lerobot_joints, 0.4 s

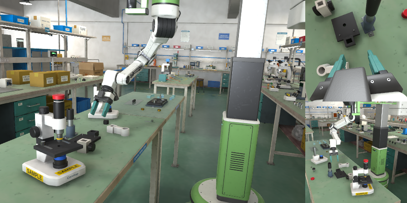R joints 63 69 -139 130 35 -39 8, 639 127 101, 10 54 -84, 98 -18 0, 64. Torso joints 571. Base. Camera 40 1289 422, 25 -95 -19, -96 -26 5
{"j1.pos": 63.4, "j2.pos": 69.1, "j3.pos": -139.3, "j4.pos": 130.4, "j5.pos": 35.0, "j6.pos": -39.3, "j7.pos": 8.3, "grip.pos": 69, "t1.pos": 571.2, "forward.pos": 0.0, "left.pos": 0.0, "turn_left.pos": 0.0}

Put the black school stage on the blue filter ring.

{"j1.pos": 55.9, "j2.pos": 65.0, "j3.pos": -140.2, "j4.pos": 123.9, "j5.pos": 36.3, "j6.pos": -34.9, "j7.pos": 3.3, "grip.pos": 69, "t1.pos": 571.3, "forward.pos": 0.3, "left.pos": -0.1, "turn_left.pos": 0.0}
